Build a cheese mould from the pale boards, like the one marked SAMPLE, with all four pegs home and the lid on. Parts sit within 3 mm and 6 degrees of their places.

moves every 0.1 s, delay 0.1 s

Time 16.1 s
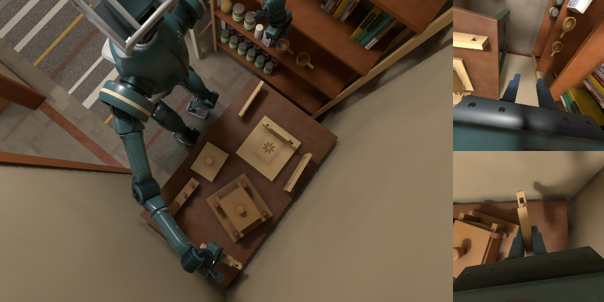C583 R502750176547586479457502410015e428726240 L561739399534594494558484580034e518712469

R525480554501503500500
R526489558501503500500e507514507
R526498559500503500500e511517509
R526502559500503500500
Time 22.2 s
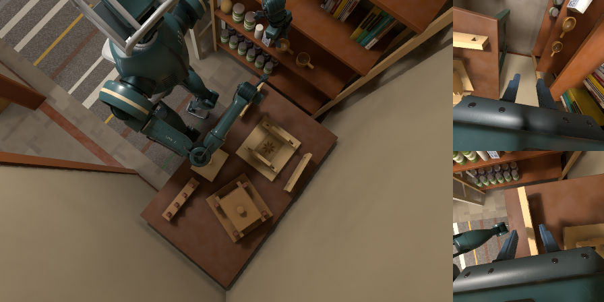C583 R531765350518593531585501448044e476731276 L561739399534594494558484580034e518712469

hold
hold
R502510502
R505520505501501500500
R506525507
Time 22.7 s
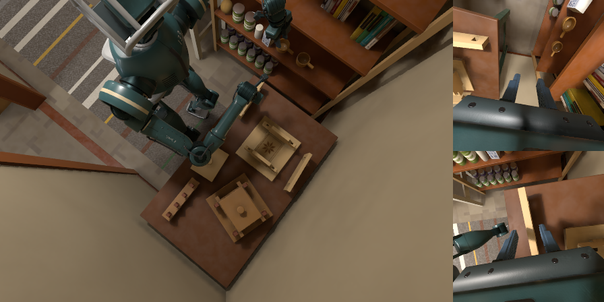C583 R531767351518593531585501447044e476732277 L561739399534594494558484580034e518712469

R506524507
R504521507
R504516505
R502509503
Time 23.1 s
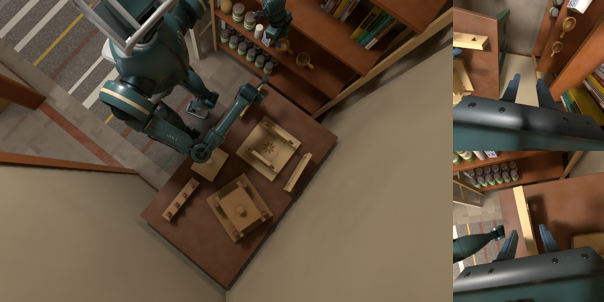C583 R534777354518593532585502447044e475736280 L561739399534594494558484580034e518712469

hold
R500500500
hold
R500500500500500500460
R500500500500500500460
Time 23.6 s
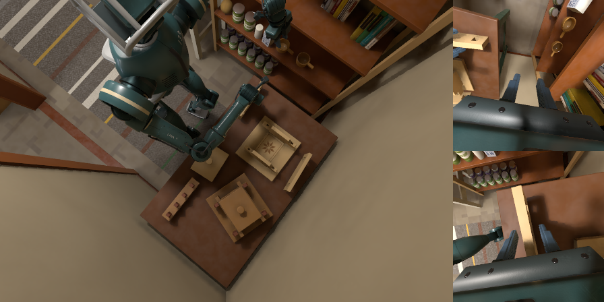C583 R534779355518593532584501446044e475737281 L561739399534594494558484580034e518712469

R500500500500500500460
R500500500500500500465
hold
hold
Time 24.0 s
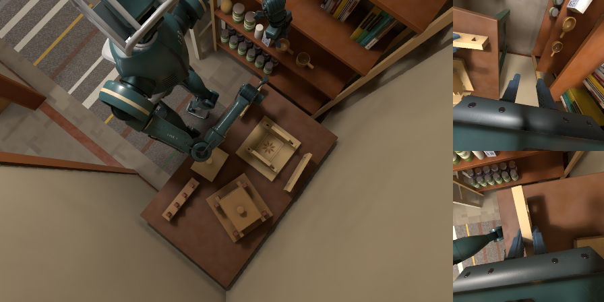C583 R534779355518593532584501446016e475737281 L561739399534594494558484580034e518712469

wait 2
R500499500
R500491500e501499501
R500482498
R500480489500501499500
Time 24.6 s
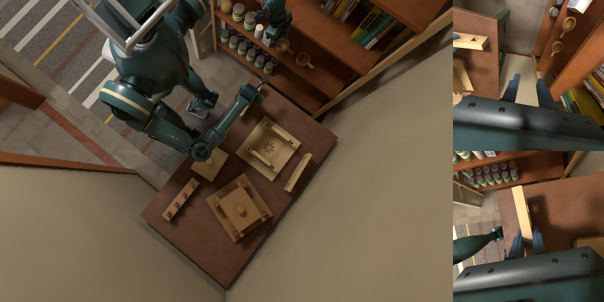C583 R534778355518593532584502446015e475737281 L561739399534594494558484580034e518712469

R500483475
R500486460500502500500
R501488449500504501500
R500491445500504501500
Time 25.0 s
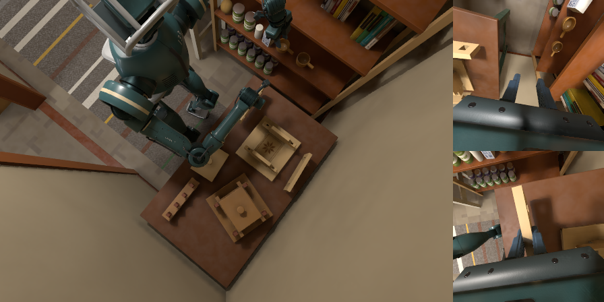C583 R535770345520593531584500445015e473734274 L561739399534594494558485580034e518712469

R500494445500504500500
R500498450499503500500
R501503458499503500500
R501508472
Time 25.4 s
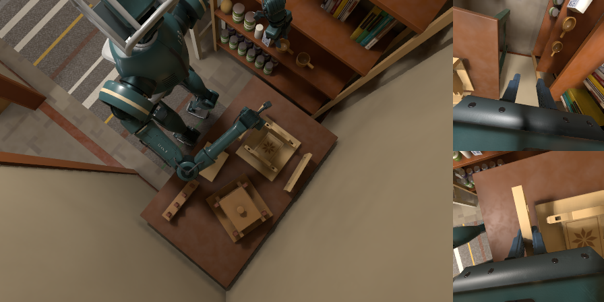C583 R535768322521593530580501440015e464731261 L561739399534594494558485580034e518712469

R500510485
R500507494
hold
hold
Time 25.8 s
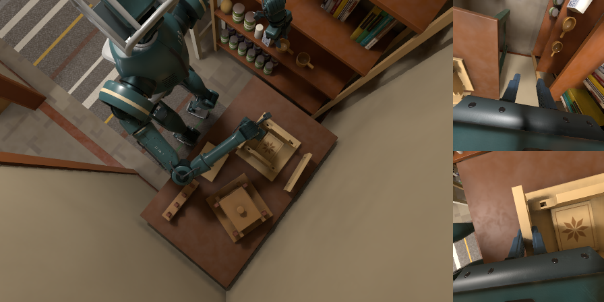C583 R535771314522593529579501439015e460732258 L561739399534594494558484580034e518712469

hold
R500504499
R502509498501499500500
R503509496
R505505496
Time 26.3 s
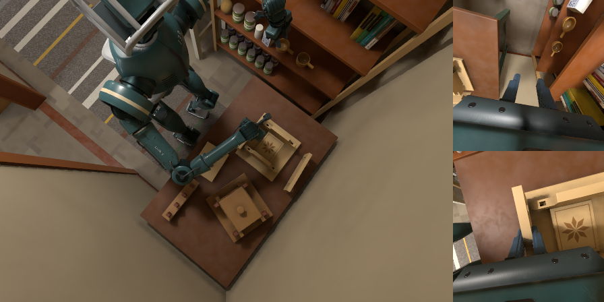C583 R536773313522593530580501439015e460733258 L561739399534594494558484580034e518712469

R507502495
R509500493
R511499491
R512499491
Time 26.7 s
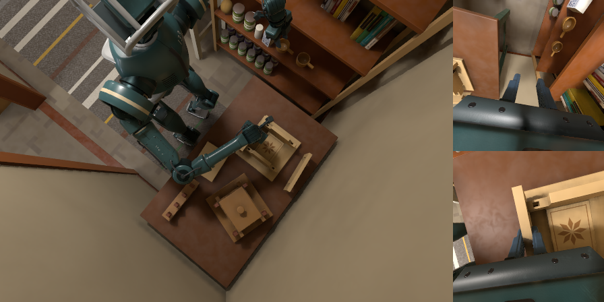C583 R539775311521593530580501440015e461733259 L561739399534594494558484580034e518712469

R512500491
R512500491
R509500492
R507500494
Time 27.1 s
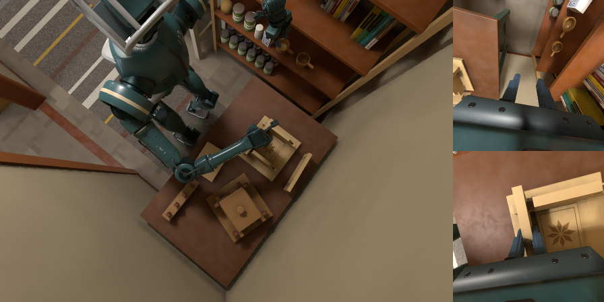C583 R544775307521593530580501440015e463731260 L561739399534594494558484580034e518712469

hold
hold
hold
R500500500500500500518
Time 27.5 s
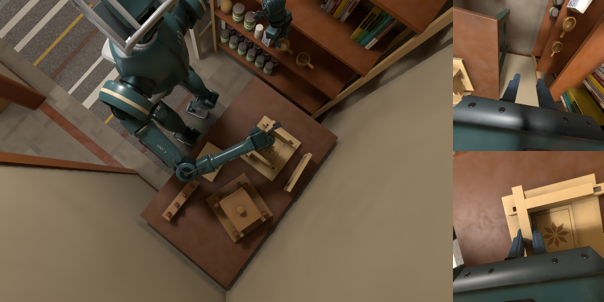C583 R546775306522593530580501440015e464731261 L561739399534594494558484580034e518712469

hold
hold
hold
R499494498
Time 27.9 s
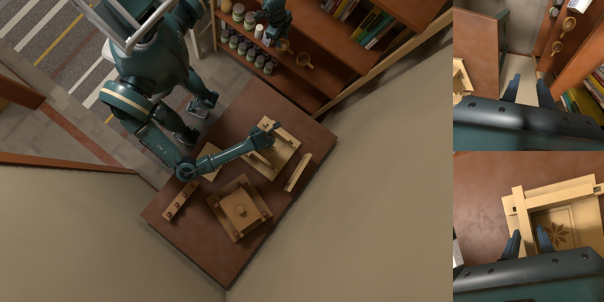C583 R546775306522593530580501440033e464731261 L561739399534594494558484580034e518712469

R496484495
R495475493
R494474494
R491475491
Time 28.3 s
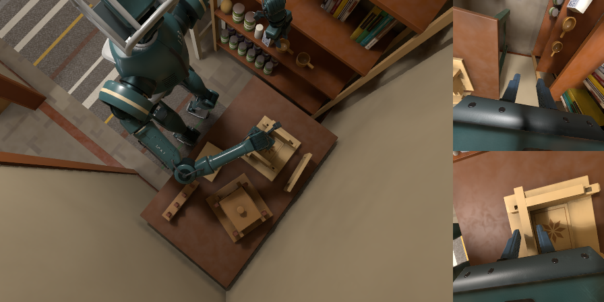C583 R544769304522593530580501440033e464728259 L561739399534594494558484580034e518712469

R483478483498500500500e488494487
R474480473494501499500
R465480464489502498500
R459479458486502496500
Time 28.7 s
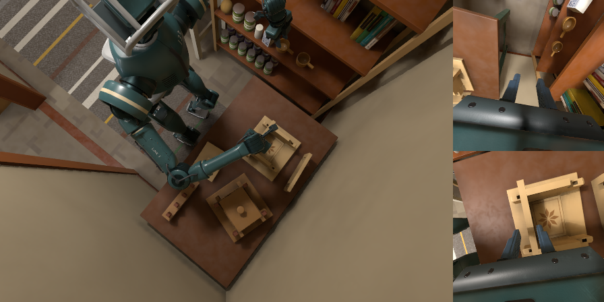C583 R537759297523594526580498439033e458725253 L561739399534594494558485580034e518712469

R457479456484502494500
R456480455484503495500
R456481455485502499500
R455482455487502503500
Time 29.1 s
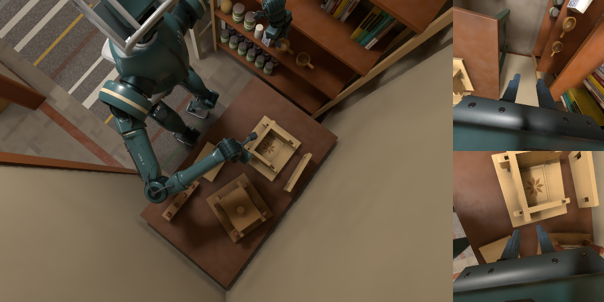C583 R520750278531595504576477439033e439718241 L561739399534594494558485580034e518712469

R454482456488502505500
R456482458489502504500
R461483462491501502500
R469487470493501501500
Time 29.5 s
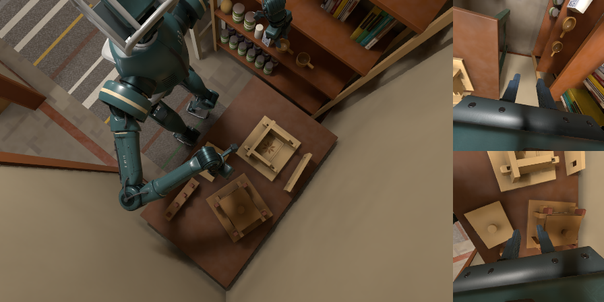C583 R501742259527595485575469442033e421711235 L561739399534594494558485580034e518712469

R478491479
R488495488
R495498496
R499500499
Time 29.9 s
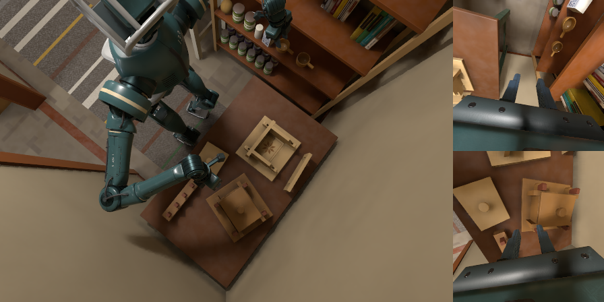C583 R491738249527594479575466443033e408707235 L561739399534594494558485580034e518712469

hold
hold
B500501498
B500501491
B501502480
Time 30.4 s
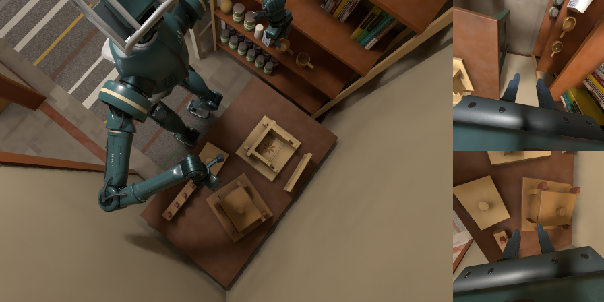C583 R490738249527594479575466443033e408707235 L561739399534594494558484580034e518712469

B503503470
B504505460
B505506451
B506506443
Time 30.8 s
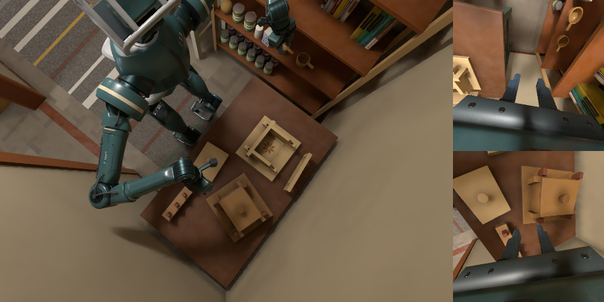C583 R482738245525594477570466437033e398707238 L565739388533594491564484575034e528712462

B506506436
B506507430
B507508425
B508509422
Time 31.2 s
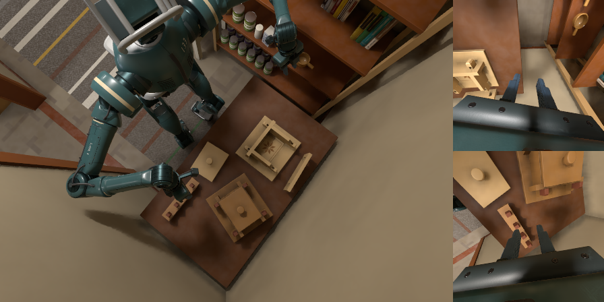C583 R461738238520594472557466425033e378707247 L569739364531594485577484562034e547712443

B508509420
B508508420
B508508420
B507508422
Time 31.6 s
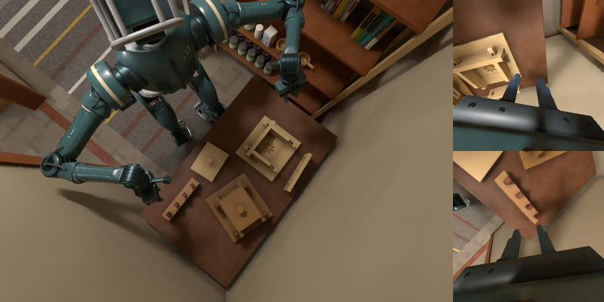C583 R434738236513594468538466414033e355707264 L569739332527594478590485542034e565712414

B507508425
B507508431
B506507437
B505506444
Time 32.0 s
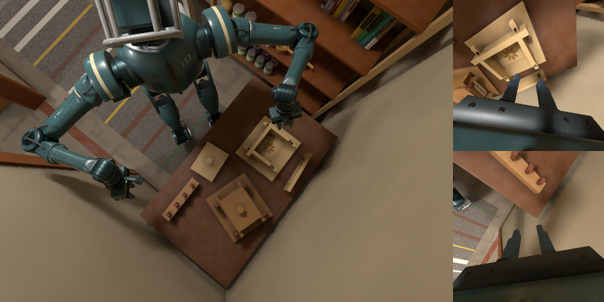C583 R408738239506594466517466408033e337707284 L561739303521594473597484521034e576712384

B505505452
B504504461
B503503470
B501502480
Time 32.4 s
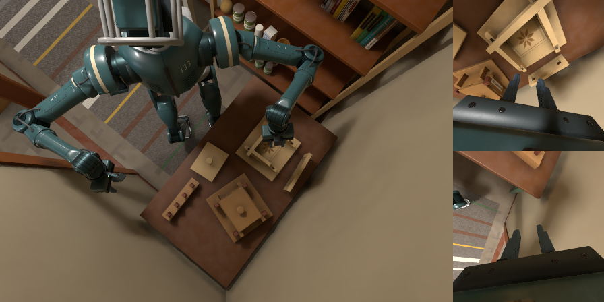C583 R392738244501594466504466406033e329707299 L553739285517594470599484506034e580712362

hold
hold
hold
hold
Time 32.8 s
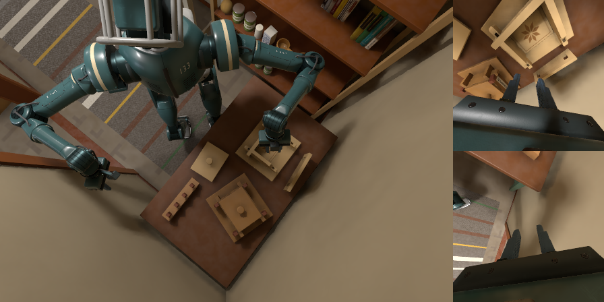C583 R388738246499594466500466406033e327707303 L550739281516594469599484503034e580712358

hold
L511507494500503501510
L524515486501507502500
L536523478501515505500
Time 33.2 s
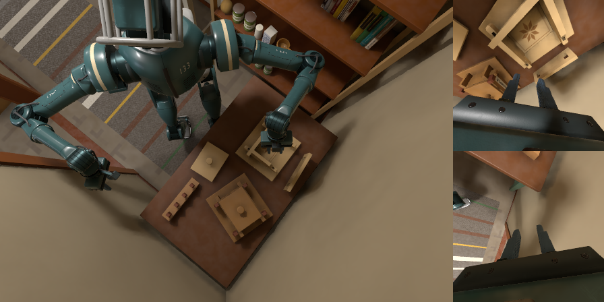C583 R388738246499594466500466406033e327707303 L553741279514594469599485500040e580712359

L542528474500522507500
L546531472498525508500
L546532472498526508500
L542532474497523507500
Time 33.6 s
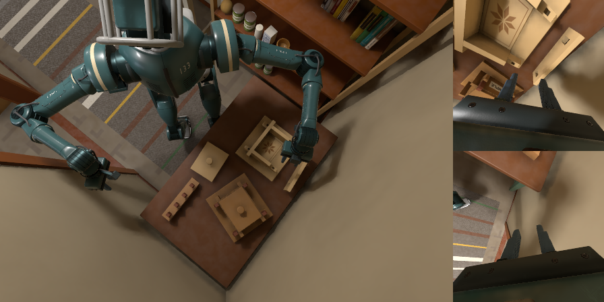C583 R388738246499594466500466406033e327707303 L572753268494594468595495469044e580714361

L536531477496519505500
L525526484497512503500
L514519491498505501500
L506510496
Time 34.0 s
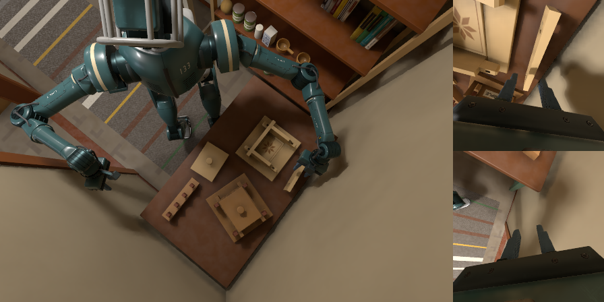C583 R388738246499594466500466406033e327707303 L585765260479592467585500447044e577720351

hold
hold
hold
L499509497
L498518494
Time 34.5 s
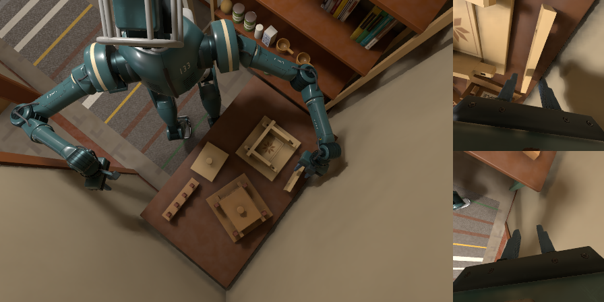C583 R388738246499594466500466406033e327707303 L586766260480592467585500447044e576721350

L496523493
L495522493
L496520493
L497516494
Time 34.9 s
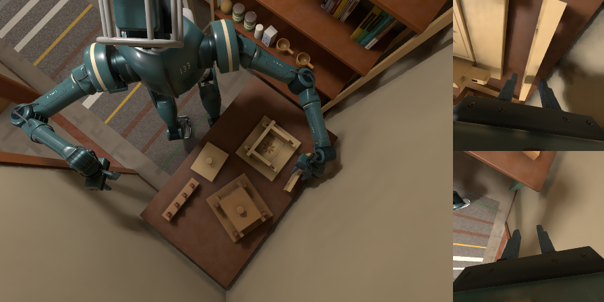C583 R388738246499594466500466406033e327707303 L585775257480592467585500447044e575724347

L498508497
hold
L500500500
hold
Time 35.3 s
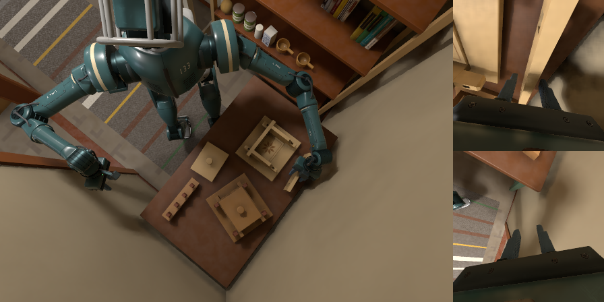C583 R388738246499594466500466406033e327707303 L584779256480592467585500447044e574726346

L500500500500500500460
L500500500500500500460
L500500500500500500461
hold
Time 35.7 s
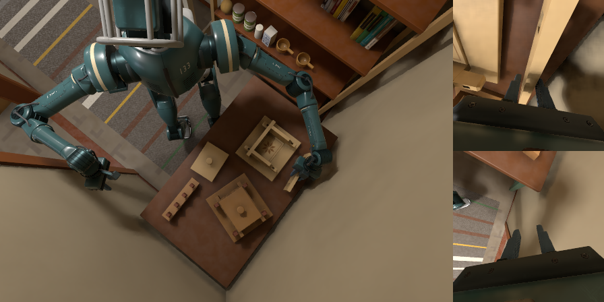C583 R388738246499594466500466406033e327707303 L584779256480592467585500447026e574726346

hold
hold
L500498500
L500489500
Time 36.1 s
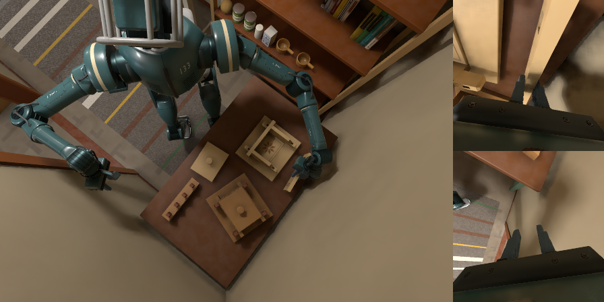C583 R388738246499594466500466406033e327707303 L584779256480592467585500447016e573726346

L498479502
L490475512500503500500
L481477522500505500500
L476485528500506501500
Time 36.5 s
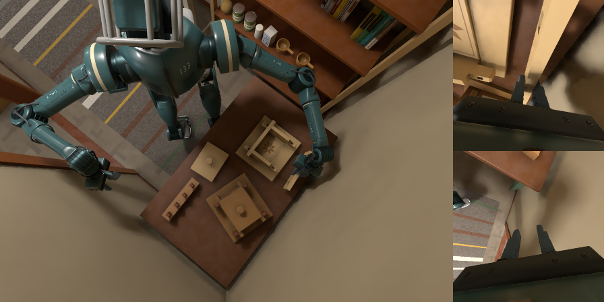C583 R388738246499594466500466406033e327707303 L581771259479592467583499445015e575723349

L476494527501506501500
L483504519
L491510510500502500500
L496509504
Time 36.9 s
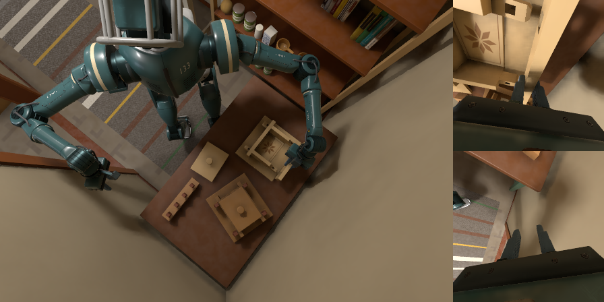C583 R388738246499594466500466406033e327707303 L572770268477592469580500440015e579720359

hold
hold
hold
L500504502
L498508503501500501500
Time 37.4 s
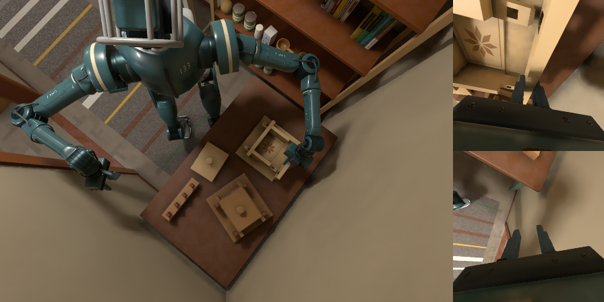C583 R388738246499594466500466406033e327707303 L572772269477592469580500439015e579720361

L496508504
L494505504
L493502506
L491500508
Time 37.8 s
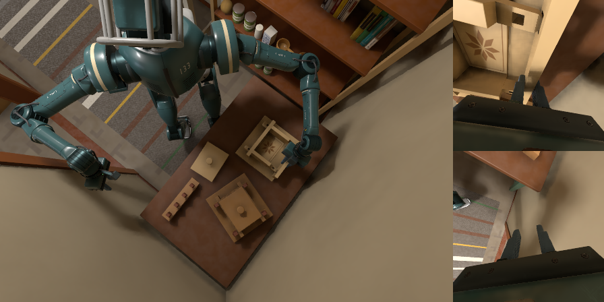C583 R388738246499594466500466406033e327707303 L570775270476592470579501439015e579720362

L489499509
L488499509
L488499509
L489500509
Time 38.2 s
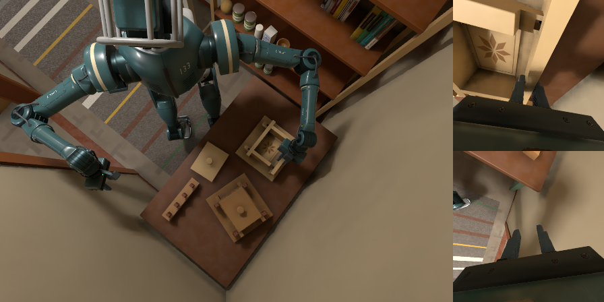C583 R388738246499594466500466406033e327707303 L565775274476592469580501439015e579718365

L491499508
L493499506
hold
hold
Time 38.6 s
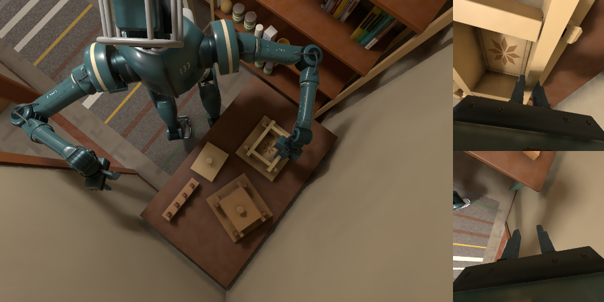C583 R388738246499594466500466406033e327707303 L562775277476592469579501439015e580716368

hold
L499500500500500500517
hold
hold
hold
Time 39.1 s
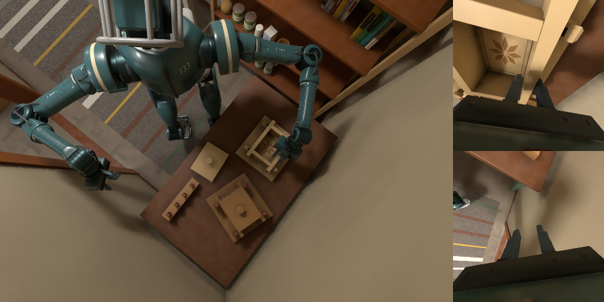C583 R388738246499594466500466406033e327707303 L562775277476592469579501439032e580716368

hold
hold
L502494502
L505484505
L506476507
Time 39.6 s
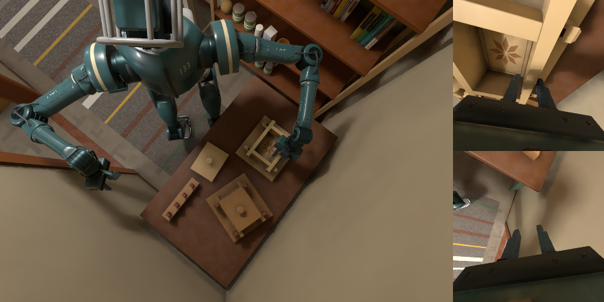C583 R388738246499594466500466406033e327707303 L562773277476592470579501439032e580716368

L505474507
L496478502500501499500
L482484495500503498500
L466490489499508495500
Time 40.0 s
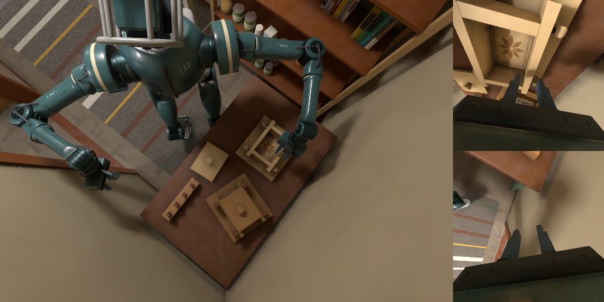C583 R388738246499594466500466406033e327707303 L562763279477592469579500439032e581711371

L454494485497515490500
L447496483496521485500
L445497481496524483500
L444498481496525482500
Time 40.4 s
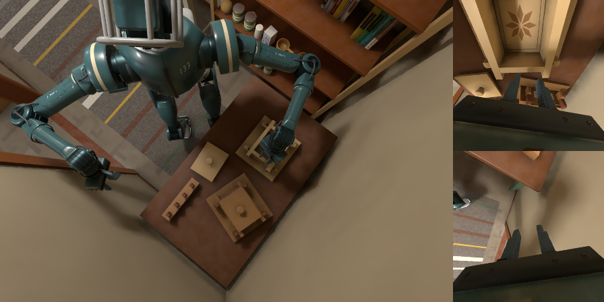C583 R388738246499594466500466406033e327707303 L542760272485594471560485422032e579719360

L445499481495525482500
L445499481496526482500
L444499481498526482500
L444499482501526482500
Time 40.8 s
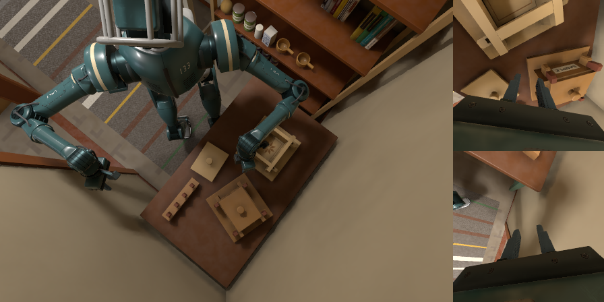C583 R388738246499594466500466406033e327707303 L518760264500595468520469407032e570727337

L445499483504526483500
L445499483507526483500e454486447
L445499484508526483500e450473449
L445500484509525484500e447464454
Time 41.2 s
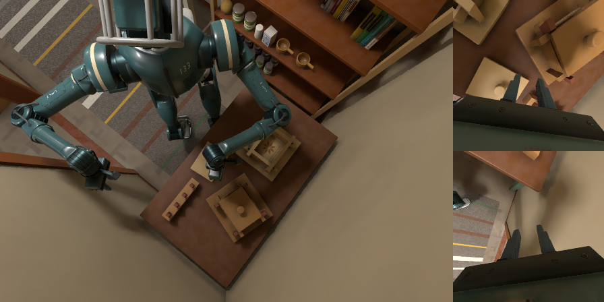C583 R388738246499594466500466406033e327707303 L494760256513595473476477406032e552725313

L445501483509525485500
L447503483507522487500
L451506485505515491500
L461508489503508495500
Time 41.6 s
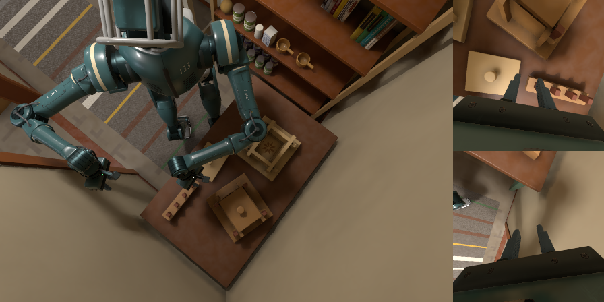C583 R388738246499594466500466406033e327707303 L471761249526594479443497418032e527713296

L475510493501504499500
L487509496
L495506498
hold
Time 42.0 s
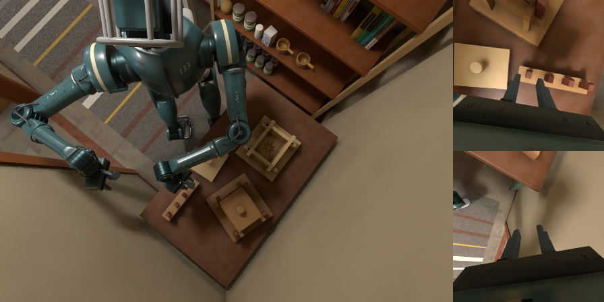C583 R388738246499594466500466406033e327707303 L462764246527594479438500421032e513713293

hold
hold
L503508499
L505516497
L506521496
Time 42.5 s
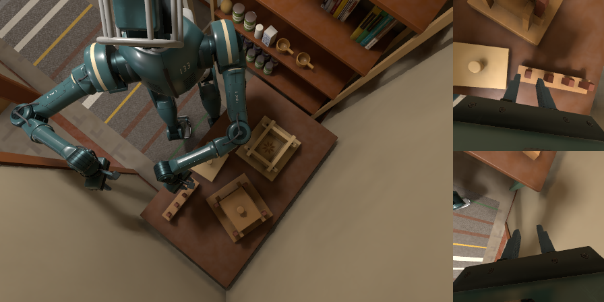C583 R388738246499594466500466406033e327707303 L462766245527594479438500421032e513714293

L506520495
L505518496
L504514497499500500500
L502507498
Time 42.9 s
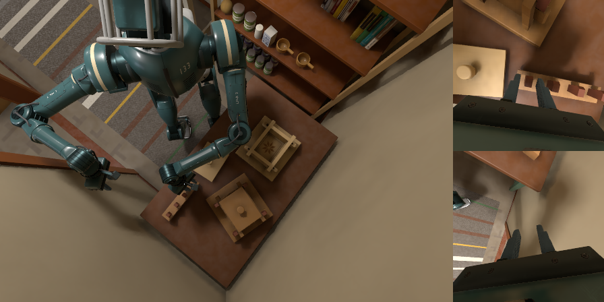C583 R388738246499594466500466406033e327707303 L464774244527594479439500421032e514718294

L501502499
hold
hold
L500500500500500500467
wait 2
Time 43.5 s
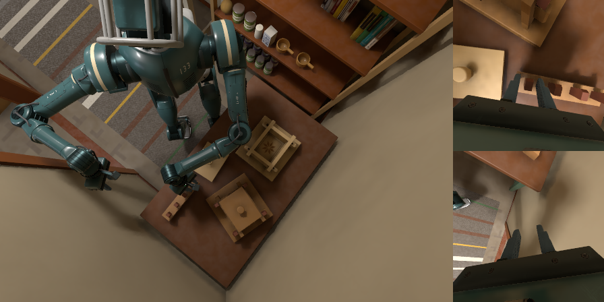C583 R388738246499594466500466406033e327707303 L465776243527594478438499421032e514719294

hold
hold
hold
L500493500
